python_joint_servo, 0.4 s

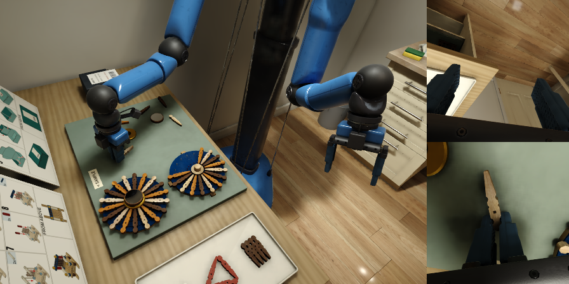R joints -9 27 70 0 -96 5, 593 -137 38, 1 0 -100, -7 100 0, 11. L joints 45 -4 140 0 -112 -45, 325 461 201, 29 29 -91, -4 96 29, 94. Torso joints 723. Base. Camera 873 402 693, -59 -38 -72, -61 79 8
right.servo_j([-0.153, 0.471, 1.217, 0.000, -1.682, 0.088])
right.gripper.move(0.011)
left.servo_j([0.784, -0.078, 2.451, -0.001, -1.955, -0.786])
left.gripper.move(0.094)
torso.move(0.723)
base.move(0.000, 0.000, 0.000)

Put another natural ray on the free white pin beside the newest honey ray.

right.servo_j([-0.274, 0.441, 1.345, 0.003, -1.787, 0.457])
right.gripper.move(0.000)
left.servo_j([0.785, -0.077, 2.450, -0.001, -1.955, -0.787])
